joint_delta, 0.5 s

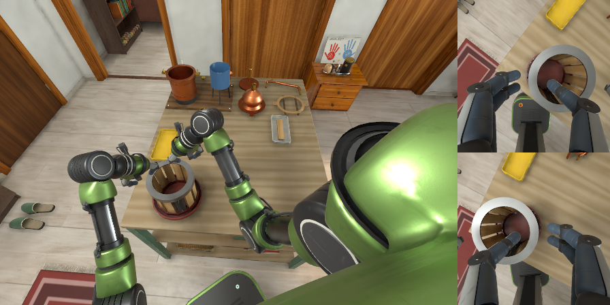R joints -2 13 120 40 -105 107, 560 -143 1025, 34 -1 -94, -4 -100 0, 43, tips 0 -31 146, 12 30 146, -12 30 146. L joints -17 17 114 34 -98 113, 567 21 1024, 34 -1 -94, -4 -100 0, 43, tips 0 30 145, 12 -29 147, -12 -29 147. Torso joints 649. Base. Head -32 53. Camera 97 -40 1647, 51 -32 -80, -53 -85 0

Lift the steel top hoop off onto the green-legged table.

R499505502501495505501t500500499i500500500m500500500 L500503505501494504499t500500500i500500500m500500500 T450 B500500500
